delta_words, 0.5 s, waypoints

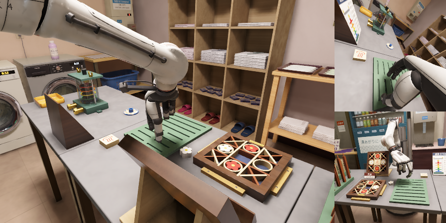R -45 342 612, 2 100 0, -21 0 98, 63, tips 21 24 177, 34 109 178, 9 108 178, -14 57 94, -31 56 84. Base. Camera 416, -1 40 92, 100 2 0

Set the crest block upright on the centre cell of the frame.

R left 186 down 14 away 37 ccw 33 tipleft 1 close 1t500500500i500500500m500500500r500500500l500500500 B500500500
